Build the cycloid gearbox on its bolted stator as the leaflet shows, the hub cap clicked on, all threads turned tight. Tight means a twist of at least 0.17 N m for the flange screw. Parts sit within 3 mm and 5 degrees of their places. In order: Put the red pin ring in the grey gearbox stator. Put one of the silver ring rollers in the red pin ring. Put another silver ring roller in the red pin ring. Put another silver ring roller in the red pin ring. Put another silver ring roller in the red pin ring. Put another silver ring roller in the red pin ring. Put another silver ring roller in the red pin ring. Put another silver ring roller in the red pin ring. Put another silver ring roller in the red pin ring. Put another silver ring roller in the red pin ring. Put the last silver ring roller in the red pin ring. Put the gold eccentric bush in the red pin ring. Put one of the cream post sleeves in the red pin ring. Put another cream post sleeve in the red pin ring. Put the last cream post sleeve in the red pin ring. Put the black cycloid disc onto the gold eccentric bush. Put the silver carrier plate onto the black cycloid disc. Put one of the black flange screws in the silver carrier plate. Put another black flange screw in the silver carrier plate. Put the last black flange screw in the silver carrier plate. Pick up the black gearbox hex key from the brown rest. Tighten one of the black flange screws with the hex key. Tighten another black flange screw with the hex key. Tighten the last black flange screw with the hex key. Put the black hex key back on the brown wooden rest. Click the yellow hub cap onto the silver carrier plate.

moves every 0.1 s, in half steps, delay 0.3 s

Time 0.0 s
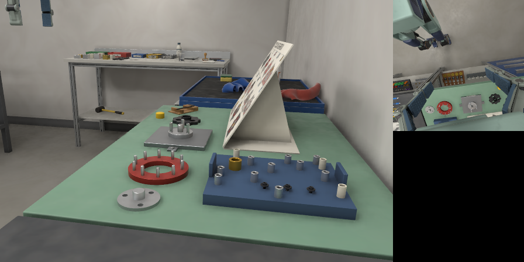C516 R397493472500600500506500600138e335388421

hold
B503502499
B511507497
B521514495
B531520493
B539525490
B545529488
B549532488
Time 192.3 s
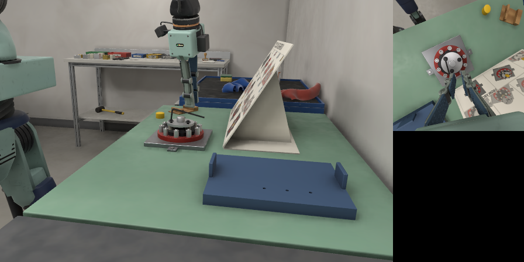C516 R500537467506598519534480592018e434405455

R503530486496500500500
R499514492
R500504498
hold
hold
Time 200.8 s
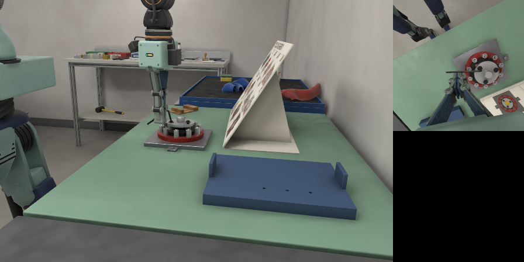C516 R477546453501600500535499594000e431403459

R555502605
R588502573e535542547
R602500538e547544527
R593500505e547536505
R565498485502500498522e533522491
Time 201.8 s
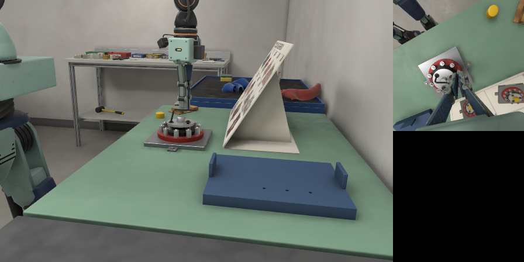C516 R494544482499600500535501594005e433412476

R494494477499436512500
R496502476499434510500
R496504476499434510500
R494502477497434510500
R496500476495434509500
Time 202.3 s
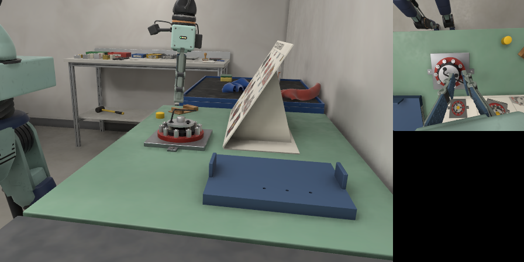C516 R490537478493600499487500599022e431407469

R496502478495440507500
R496502480495450507500
R497502486494464505500
R499500494496476502500
R498502498498488502500
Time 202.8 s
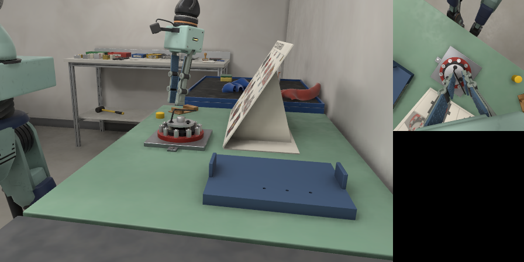C516 R489537472488599489433500574022e435408465

R500504498
hold
hold
hold
R500512500500506500500
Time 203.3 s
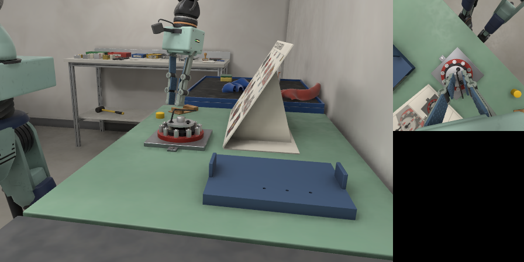C516 R488538470488598485422500563022e435408465

R502524500500510500500
R502526498e511514513
R502520498
R498512500
R500504500
hold
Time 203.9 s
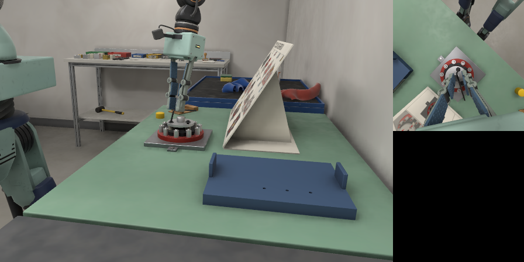C516 R489542470487598486425500566022e437411467

R500500500500500500478
hold
hold
hold
hold
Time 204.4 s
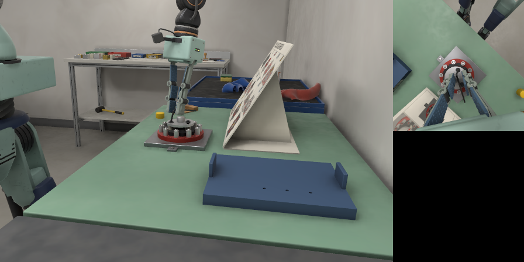C516 R489543470487598486425500566020e438412468

hold
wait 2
R502500496505526493500
R501500492509552487500
R501500490511560485500
R499500490509558485500
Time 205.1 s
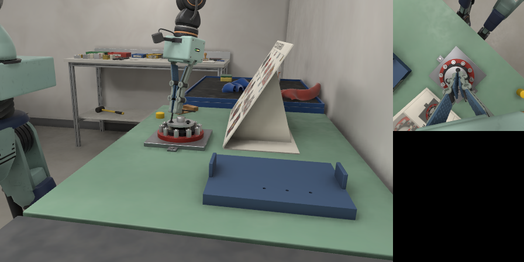C516 R489543470487598486425500566003e438412467

R499500490505558485500
R497500492501560488500
R499500492499560494500
R499500494500558500500
R499500494500558500500
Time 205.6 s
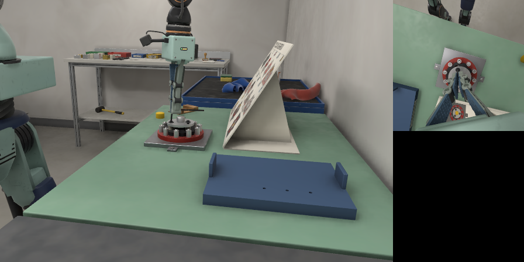C516 R488543468497600500469500595003e434406463

R499500494498558500500
R499500494498560500500
R499500492498560500500
R497500492500560500500
R497500494500556500500
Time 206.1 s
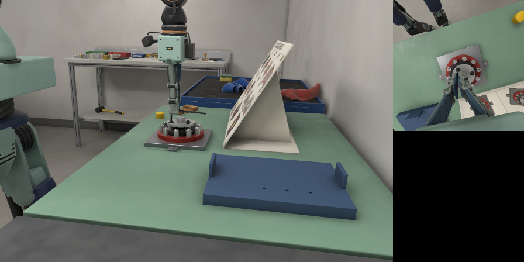C516 R488543466500600501525499597003e431406466

R499500494498536500500
hold
R502500496500504500500
hold
hold
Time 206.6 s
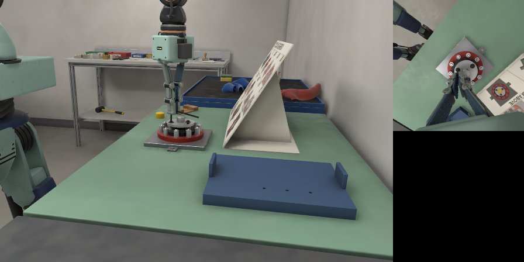C516 R487543465500600500567500574003e430407471

R500500496500516500500
R500500496500526500500
R500500496500520500500
hold
hold
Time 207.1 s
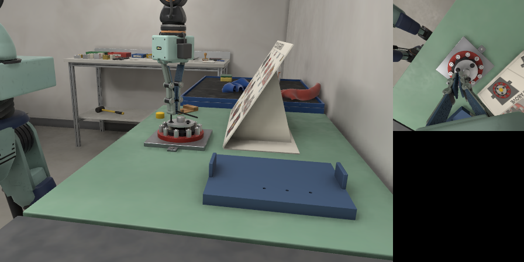C516 R487543465500600500571500571003e430407471

R502500498500484500500
R504498500500468500500e502500496
R502488500500470500500
R502478504500478500500
R502480516500466500500
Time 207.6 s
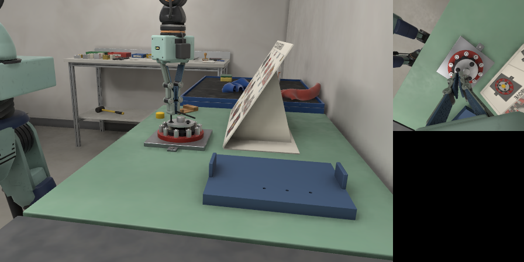C516 R487543465500600500573500568003e430407471

R503492528500448500500
R505498534500438500500
R507498533500432500500
R517500528500430500500
R526504521500428500500
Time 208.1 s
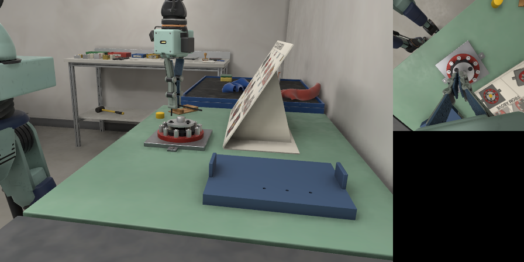C516 R488539468500600500546500589003e428405470

R528504515500434500500
R523502512502446500500
R515502509502464500500
R511502505500478500500
R504502502500488500500
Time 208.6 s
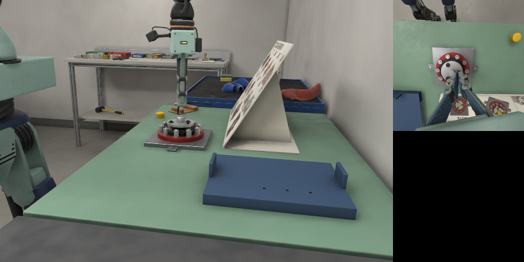C516 R493540475500600499482501598003e432407467

R500502502
hold
R500502500
hold
hold
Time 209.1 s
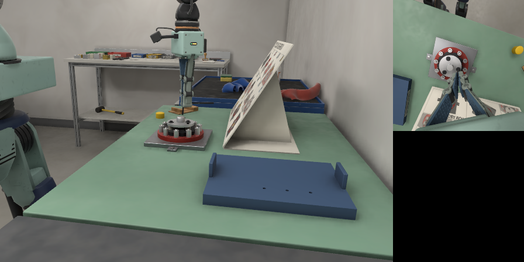C516 R495540476500600500462500593003e434408466

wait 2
R500502502
hold
R500504502
R500504500
R500504500
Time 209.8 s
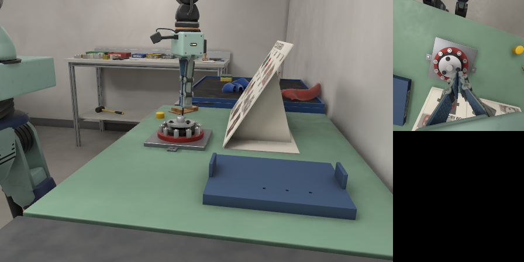C516 R495541477500600500463500593003e435408466

R500504500
R500504500
R500504500
hold
hold
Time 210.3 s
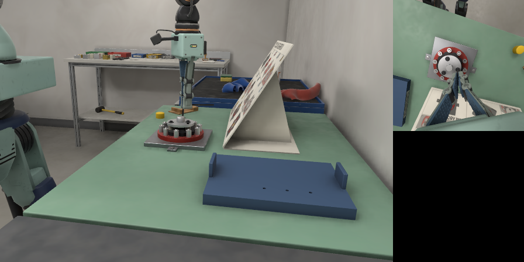C516 R496542477500600500463500593003e435409466

R502500498500522500500
R502500496500548500500
R499500494498568500500e493504527
R499500492498576500500
R499500494498552500500
R500500498500518500510
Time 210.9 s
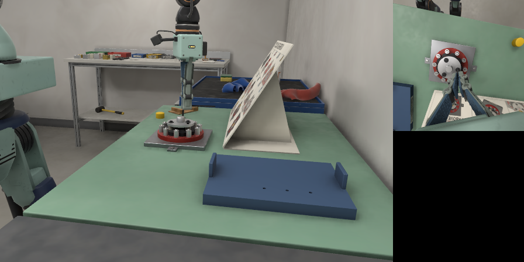C516 R496542476500600500474500597003e435409467

hold
hold
hold
R500498500
R502480502500498500500
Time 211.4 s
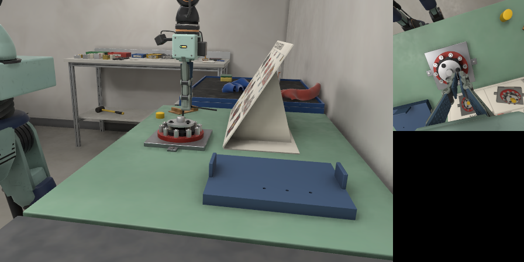C516 R496542475500600500517500599008e434410471

R507462505500492500500
R524470516500470500500
R541490526498450500500
R549504531500442500500
R549510527500442500484
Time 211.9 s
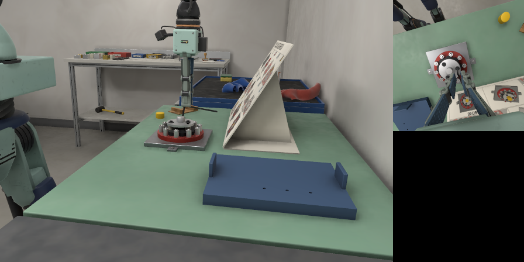C516 R496539476500600500515500599016e432408470

R539526506500458500500
R527542489502476500500
R516538484
R507526487
R501512494500500498500
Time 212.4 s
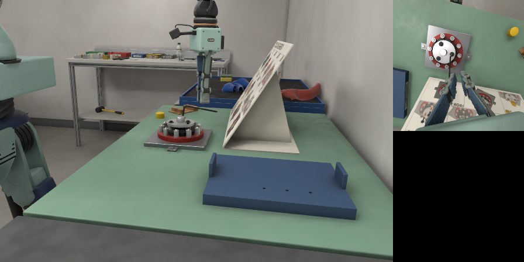C516 R508539482499600499467500594010e441415470

R500504496
hold
hold
R499502470e499496492
R493502436e500490478
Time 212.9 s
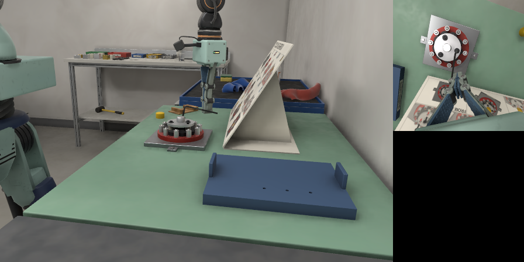C516 R510545479500600500463500593000e445418468

R469500415
R439498416
R405498439
R385500478
R386500526
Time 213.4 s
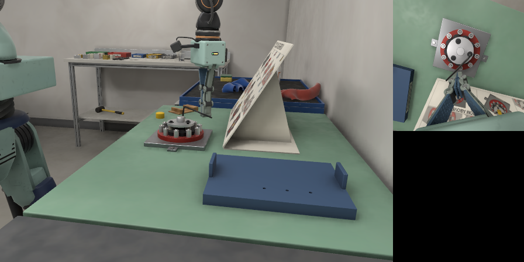C516 R508546467500600500463500593000e444415464

R402500568
R440500603
R484500618
R536502611
R576502593
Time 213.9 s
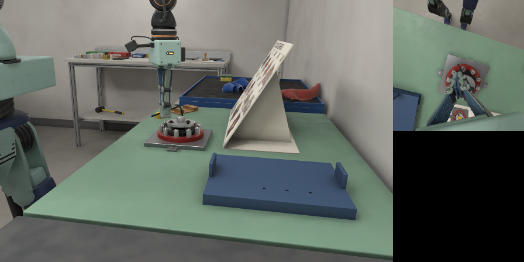C516 R480546466501600500463500593000e430403461

R606502551
R619500506e559552508
R612500452
R584500415
R541500387
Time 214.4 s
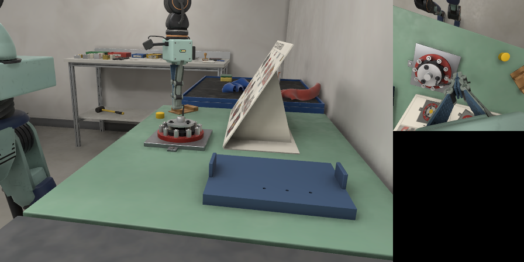C516 R491546492500600499463501593000e434412475

R494500380
R445500395
R410498425
R387498473
R383498518
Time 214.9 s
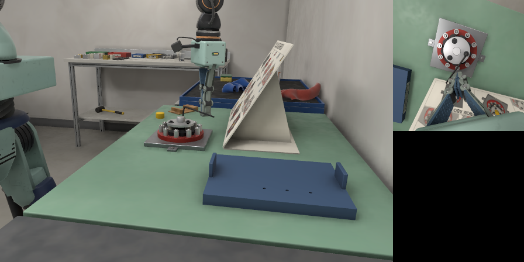C516 R509546472499600500463500593000e444416464

R400500565
R434500597
R482502614
R526502616e503528568
R572502593
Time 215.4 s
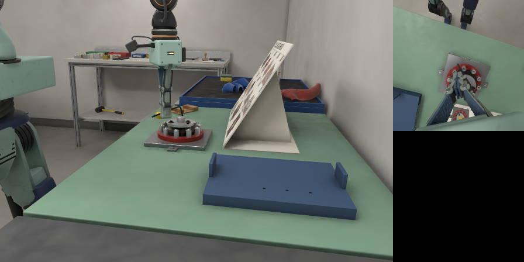C516 R480546466501600500463500593000e430403461

R603500560
R617500506
R615502460
R588500419
R549500390
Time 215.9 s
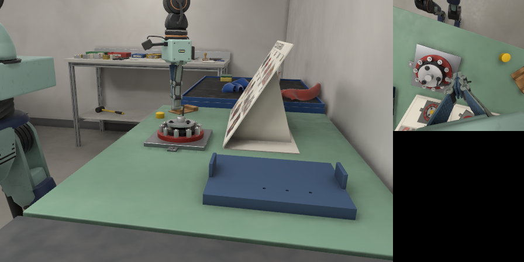C516 R491546492500600499463501593000e433412476

R498498380
R451500390
R412498423
R388498463
R383500514
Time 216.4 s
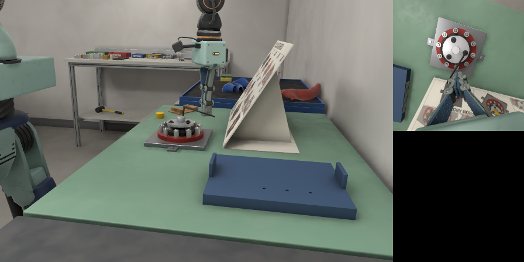C516 R508546470499600500463500593000e444416464

R395500559
R431500595
R472500615e477506567
R524502616
R566502598
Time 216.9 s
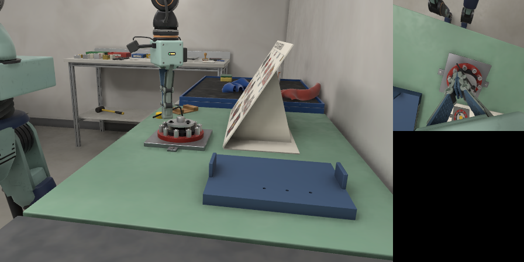C516 R481546465501600500463500593000e431404460

R601502560
R618500516
R612500470
R592500436
R559500428
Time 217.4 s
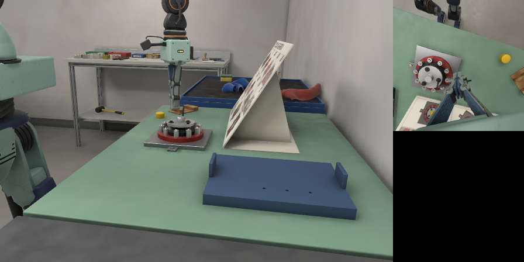C516 R490546491500600499463501593000e433411476

R528500437
R508500463
hold
hold
hold
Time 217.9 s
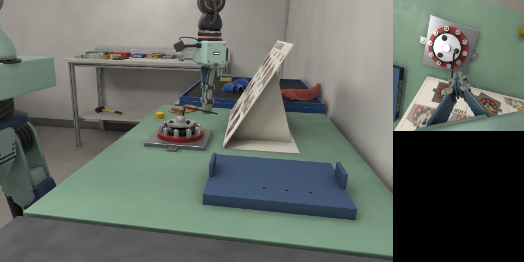C516 R510546478499600500463500593000e445419468

hold
hold
hold
R495500472
R486500441
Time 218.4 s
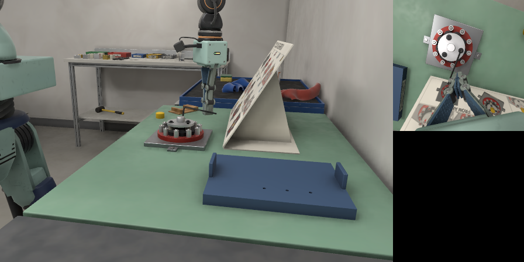C516 R511546476500600500463500593000e445418467

R462500423
R434500428e471462469
R405498451e456454480
R390498485e445452492
R394500529e445462514
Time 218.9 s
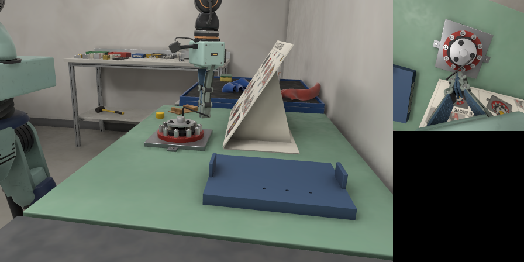C516 R507546466500600500463500593000e444415462

R406500566
R444500596
R483500610
R529502608
R566502594
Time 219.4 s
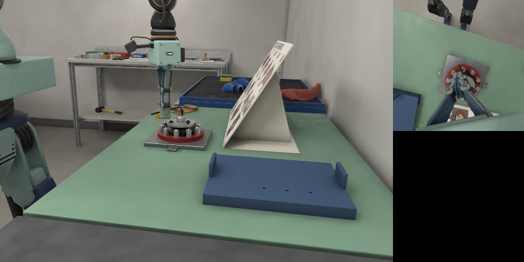C516 R480546466501600500463500593000e430403462

R596502556
R612500519
R608500471
R592500432
R558500402
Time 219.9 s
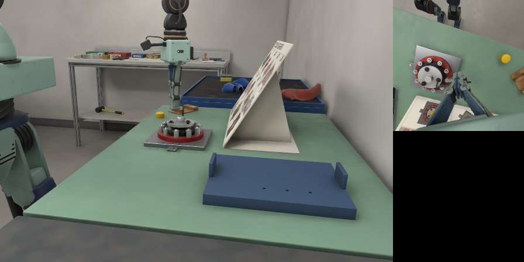C516 R490546491500600499463501593000e433411475

R519500388
R473500390e491470451
R434498408e470456461
R404498446
R388498481
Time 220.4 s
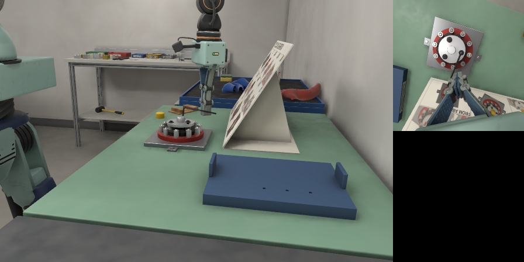C516 R509546476499600500463500593000e445417465

R392500529
R406500568
R442500596
R481500610
R523502608
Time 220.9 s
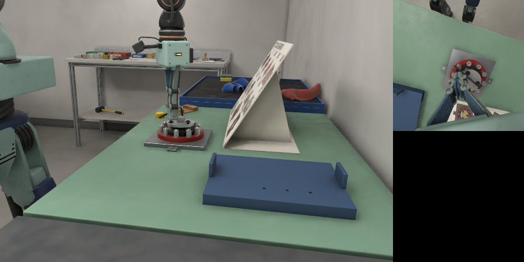C516 R484546462501600501463500593000e433405460

R554502591
R564502560
R555498531502500500522
R521480508
R489462495502496500500
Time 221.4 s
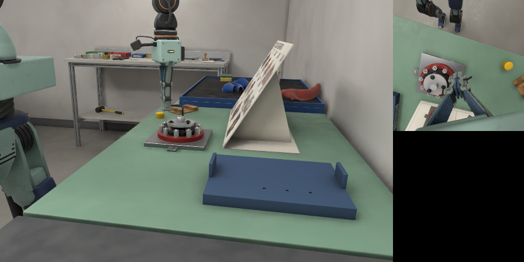C516 R481546486500600499463501593000e430408474

R485454488498476502500
R496464482496456504500e488484483
R506480479495442509500e505498487
R510496479493436509500
R514502478493434507500
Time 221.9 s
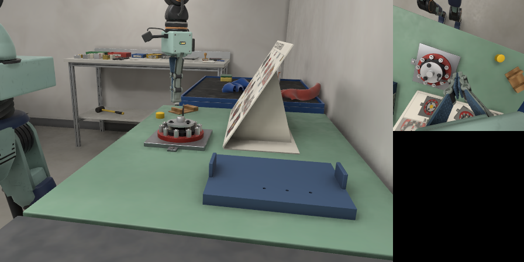C516 R487539491499600499456500590005e429407473

R512502479493434507500
R512502479490434505500
R512502481490436503500
R512502483490440503500
R510500483492448501500
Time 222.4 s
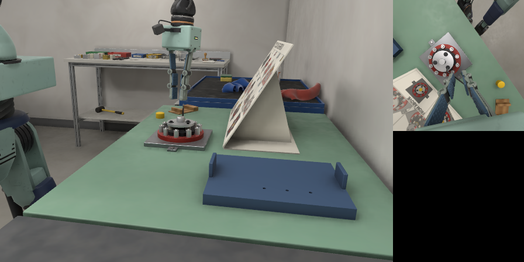C516 R490537485495599491413500549022e433408469

R507500487494464501500
R503500492496478500500
R502504498498488500500
R502504500
hold
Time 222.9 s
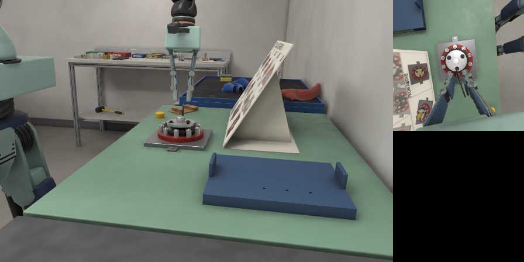C516 R493537480500598482400500500022e434408468

hold
hold
R500514502500504498500
R500526502500506498500
R500526500500504500500
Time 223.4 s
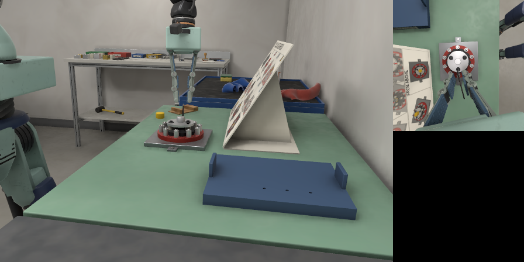C516 R493538480501598481400500494022e434409468

R502520500
R500510500
hold
hold
R500500500500500500478
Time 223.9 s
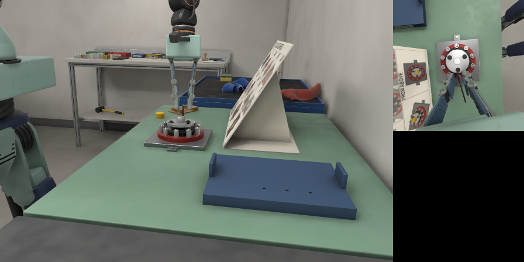C516 R493543480501598481400500497022e436411470

hold
hold
hold
hold
hold
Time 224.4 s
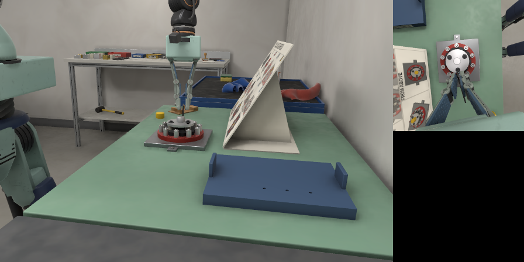C516 R493543480501598481400500497004e437411470

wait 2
R504500498508526499500
R507500493516552498500
R507500491518560496500
R505500491516558494500e497492486
R505500491513560493500
